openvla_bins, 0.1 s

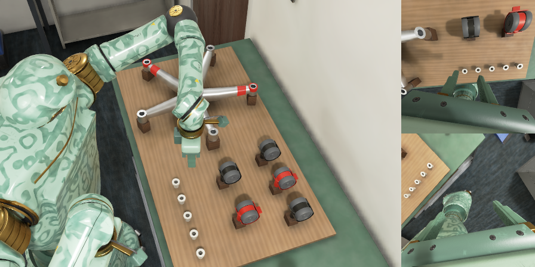R -190 275 899, -1 60 80, -20 78 -59, 110. L -24 63 1204, 0 60 80, -1 80 -60, 44. Base. Camera 1189, 1 -61 -80

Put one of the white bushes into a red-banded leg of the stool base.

128 128 128 128 128 128 255 120 137 140 128 125 124 101 128 128 128
